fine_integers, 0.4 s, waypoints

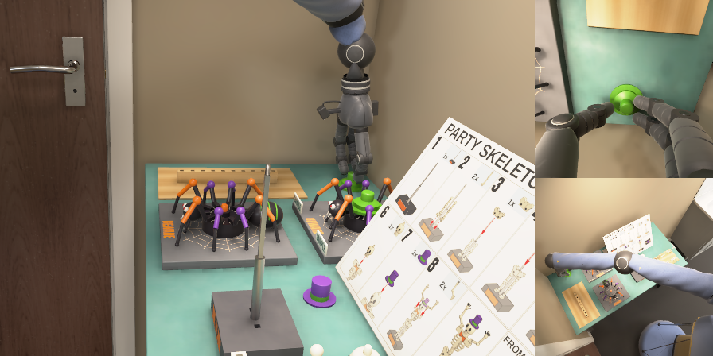R 1079 -291 844, 10 -8 -99, 65 76 0, 30, tips 0 -27 177, 15 25 178, -15 26 178. Base. Camera 20 -826 1276, 75 55 -37, 61 -79 8
107889,-29101,84450,10460,28347,-673,3026,0,-2716,17693,1517,2541,17802,-1517,2578,17798,0,0,0

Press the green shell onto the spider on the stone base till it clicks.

107912,-29035,83987,10454,28356,-665,3003,0,-2658,17690,1517,2597,17797,-1517,2587,17793,6,-11,-5
